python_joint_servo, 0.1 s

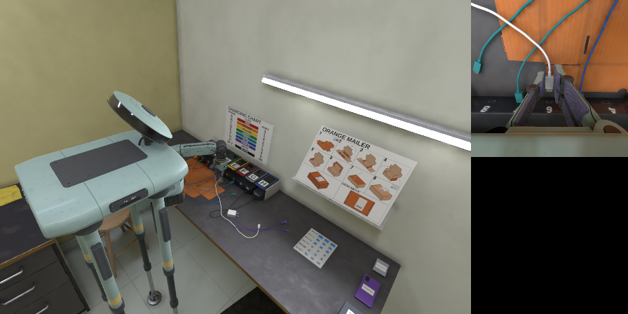R joints -71 88 84 109 -90 -96 -38, 679 138 802, 0 0 -100, -1 100 0, 15. Torso joints 602. Base. Camera -204 -777 1808, 63 56 -55, 70 -71 8
arm.servo_j([-1.243, 1.530, 1.472, 1.905, -1.567, -1.679, -0.672])
arm.gripper.move(0.015)
torso.move(0.602)
base.move(0.000, 0.000, 0.000)

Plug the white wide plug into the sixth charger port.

arm.servo_j([-1.215, 1.515, 1.489, 1.864, -1.542, -1.665, -0.658])
arm.gripper.move(0.000)
torso.move(0.608)
